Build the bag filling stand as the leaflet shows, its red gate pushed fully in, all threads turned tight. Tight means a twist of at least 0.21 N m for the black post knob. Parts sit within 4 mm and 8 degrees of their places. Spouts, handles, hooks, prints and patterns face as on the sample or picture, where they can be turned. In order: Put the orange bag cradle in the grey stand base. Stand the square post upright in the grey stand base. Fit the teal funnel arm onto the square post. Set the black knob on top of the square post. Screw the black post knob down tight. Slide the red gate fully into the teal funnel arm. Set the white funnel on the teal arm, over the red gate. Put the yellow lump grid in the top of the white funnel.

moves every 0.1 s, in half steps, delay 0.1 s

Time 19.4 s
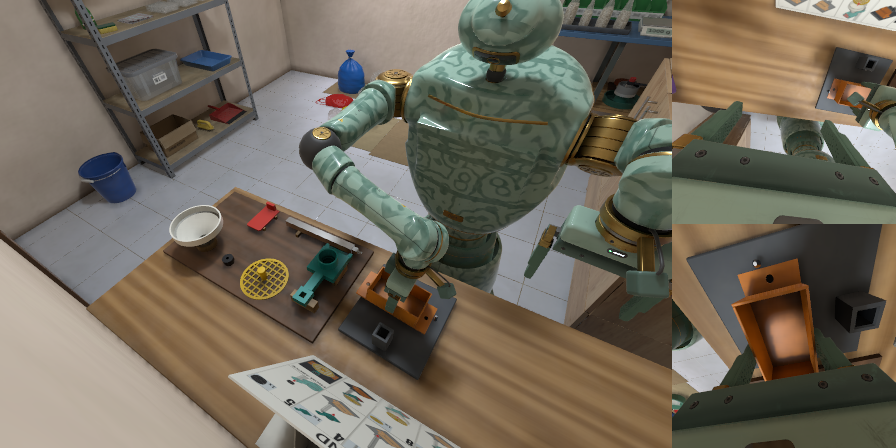C546 R523667349489599507444500417073e484598400 L578608313501600500420501559110e649564323

hold
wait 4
R500492502
R498482502498500498500
R494474499495502493500
R492472497492502487500
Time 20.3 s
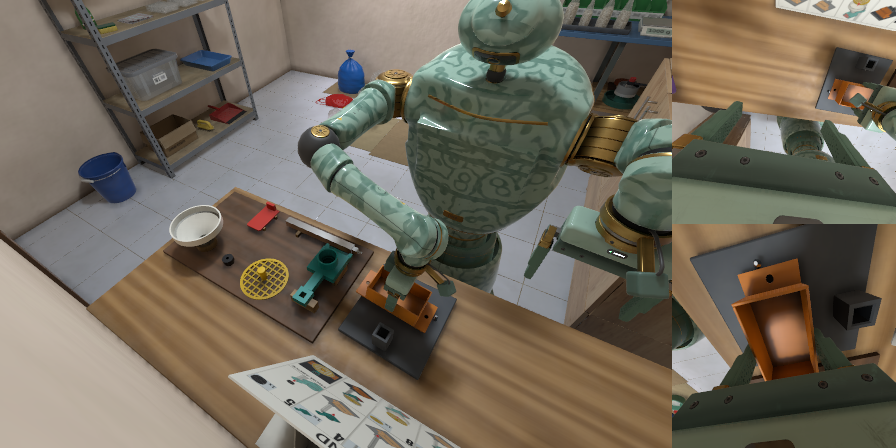C546 R522664349491599506443499418073e482597401 L578608313501600500420501559110e649564323

R494476499490502485500
R494484499493502489500
R496492500
R500496500498500498500
hold
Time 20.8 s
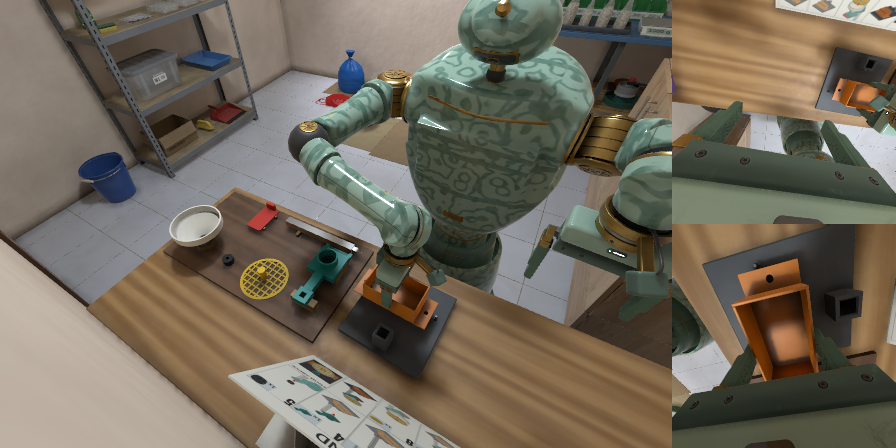C546 R521661349499600501442500418073e478597405 L578608313501600500420501559110e649564323

hold
hold
R506500501
R516502502502500500500
R527506503
R532510502502500502500
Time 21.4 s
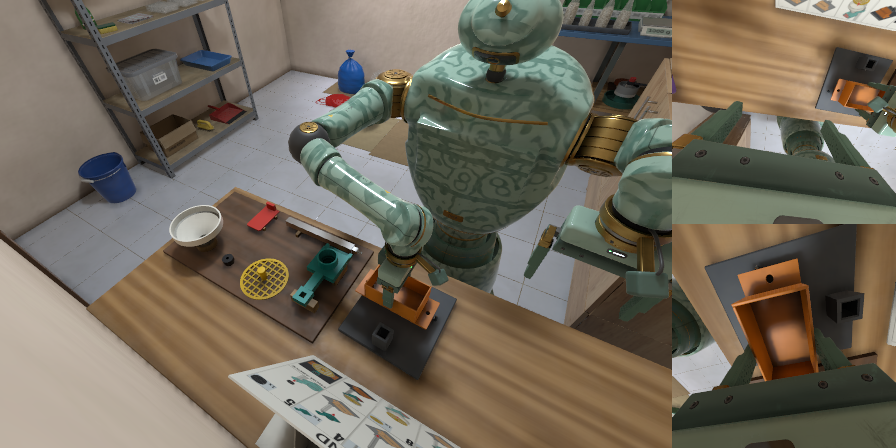C546 R522661349499600501442500418073e478598404 L578608313501600500420501559110e649564323

R527514503
R514514502
R504512502
R500510502
R500512502
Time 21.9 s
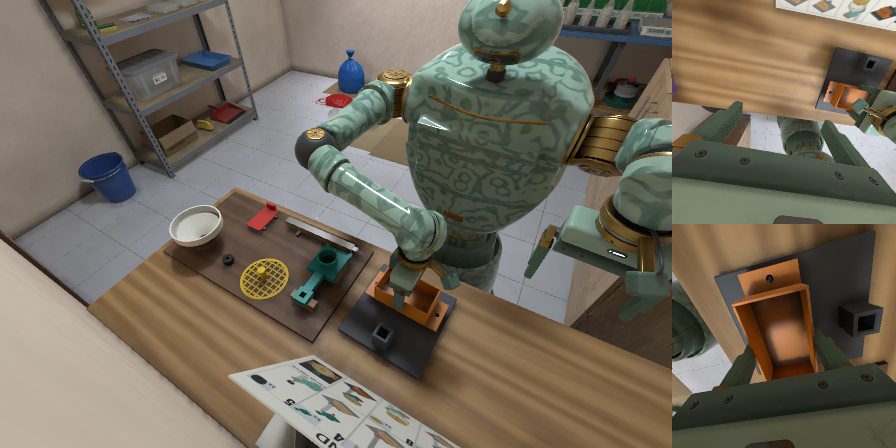C546 R527665349498600502443500418073e481600402 L578608313501600500420501559110e649564323

R500514500
R500516500
R500518500
R500514500
R500510500
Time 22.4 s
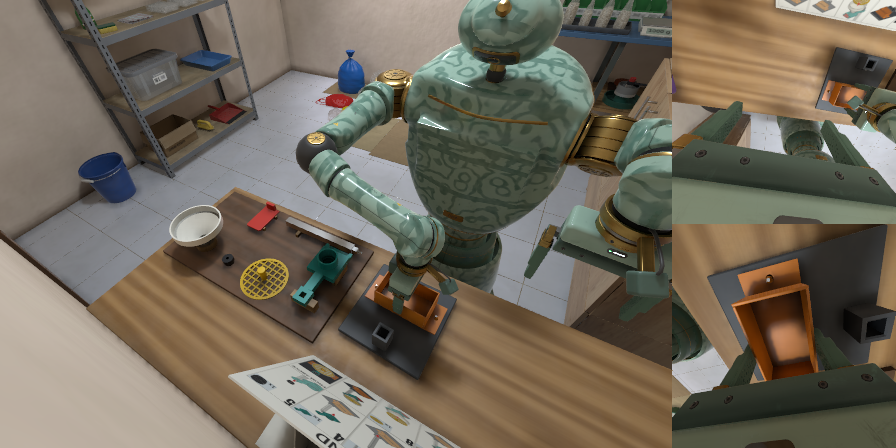C546 R527669349498600502443501418073e482603402 L578608313501600500420501559110e649564323

hold
hold
hold
R500506500502500500517
hold
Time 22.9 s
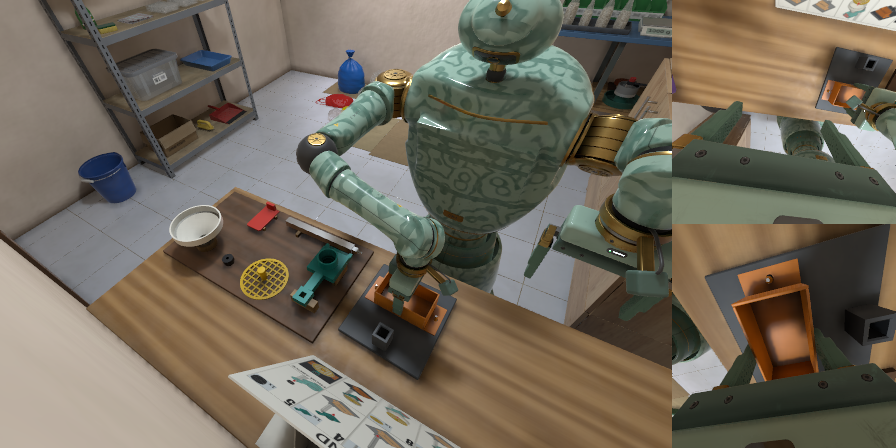C546 R527670349498600501443500418073e482603402 L578608313501600500420501559110e649564323

hold
hold
R500492504
R500484502
R498466502
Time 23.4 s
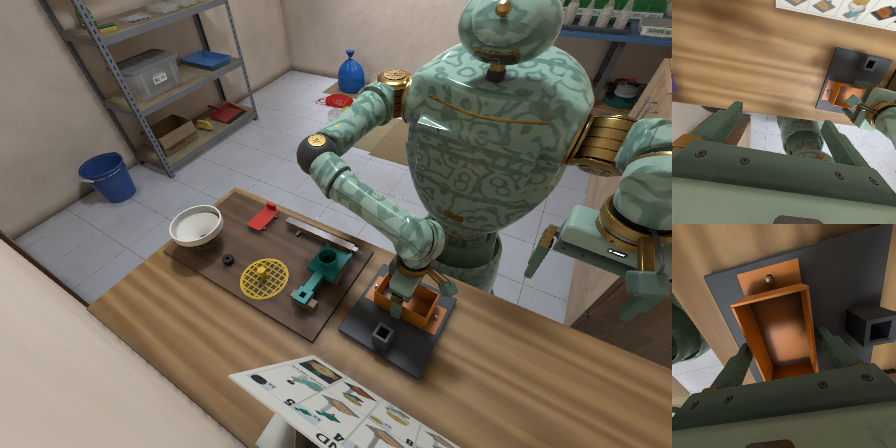C546 R527670349498600502443501418090e482603401 L578608313501600500420501559110e649564323

R495444507
R480430520500500504500e482458516
R460430541505500507500e469454530
R442446559507498511500
R429470570510498513500
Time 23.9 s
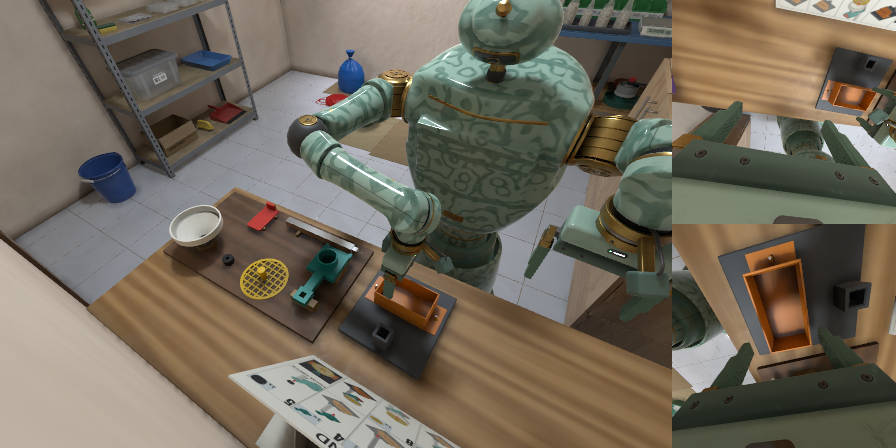C546 R522655355495600504443500418090e478594405 L578608313501600500420501559110e649564323

R422490577510498513493
R418498580512498515500
R418502580512498515493
R420502579510500515500
R421502581510500515493
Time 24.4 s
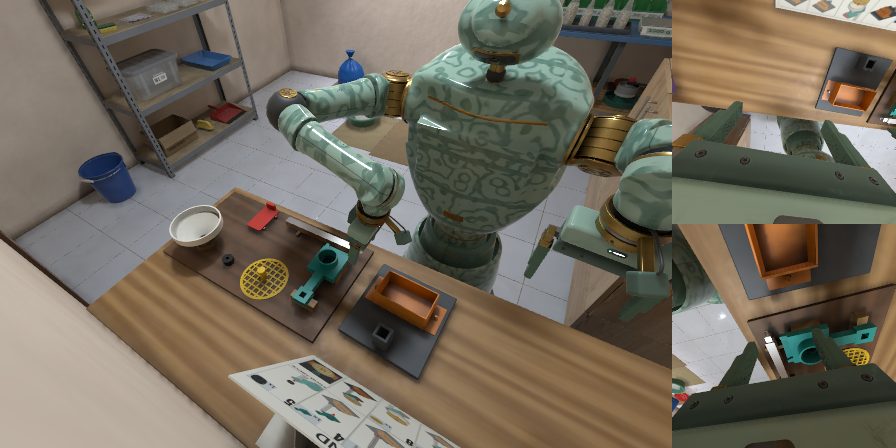C546 R501652375483598512444500417076e466586421 L578608313501600500420501559110e649564323

R420502579512498515500
R418502580512498515493
R419504582512498517500
R422508577510498517493
R428512573510498515500
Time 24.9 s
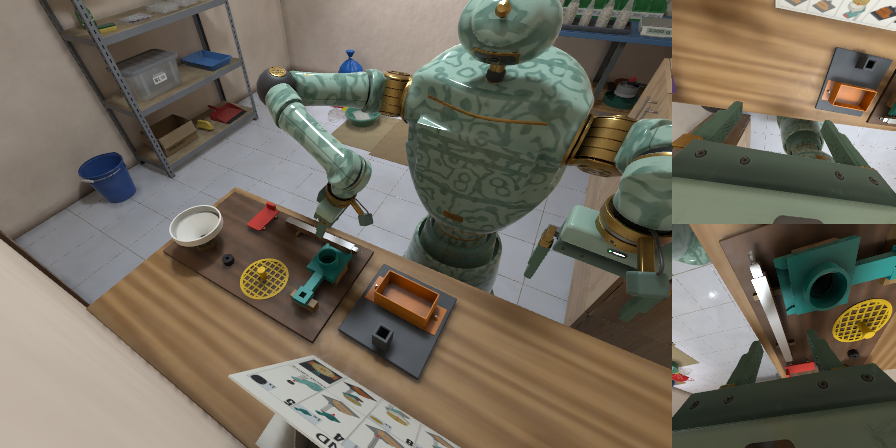C546 R480653396470593520446500416055e458581440 L578608313501600500420501559110e649564323

R444520559510500513493
R464526538509500511500
R480524520
R493514507502500504500
hold
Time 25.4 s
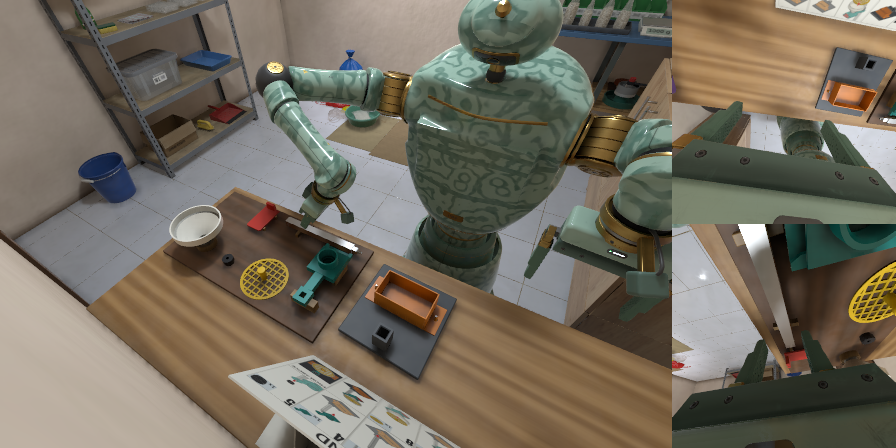C546 R469659407462589526446501416048e456582450 L578608313501600500420501559110e649564323

R500500500
R500500500500500502497
R500500502500500500497
hold
hold
